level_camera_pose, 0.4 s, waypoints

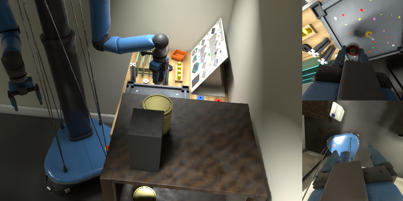R -529 880 893, 6 99 -13, -91 0 -41, 94. L 59 897 1112, 0 100 1, -63 1 -78, 41. Base. Camera 1043, 2 69 73, 100 -2 0
R368720473506599487409500459094 L515724528500600501437501422041 B500500500

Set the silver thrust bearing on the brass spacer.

L510729511500600500441500419031
